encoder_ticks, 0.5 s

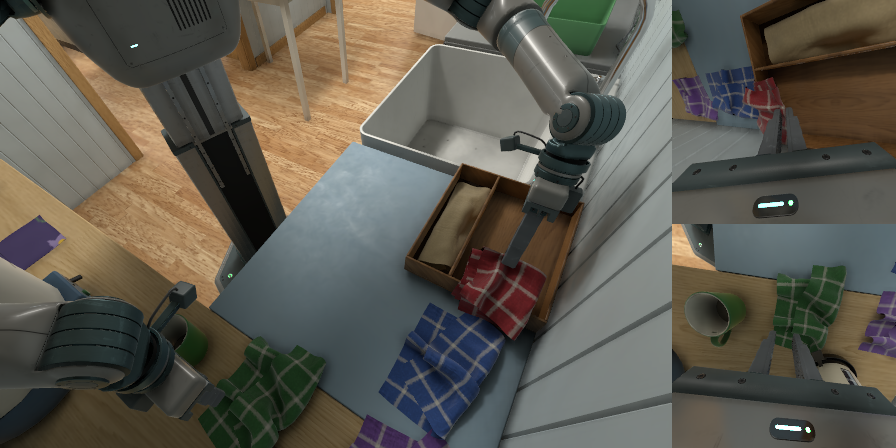R joints 80 43 -105 103 -103 71 -50, 571 -245 108, -1 0 -100, 92 38 -1, 31. L joints 52 48 -62 78 84 -65 43, 686 322 92, 17 -39 -91, -35 84 -42, 9. Torso joints 880. Base. Camera 802 -78 669, -54 25 -81, 55 83 -11
2953,2543,858,3221,879,2854,1481,31,2643,2591,1346,2935,3006,1303,2540,9,880,0,0,2048

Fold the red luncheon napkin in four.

2953,2542,858,3220,879,2854,1481,31,2541,2625,1424,2869,3151,1380,2339,5,880,0,0,2048
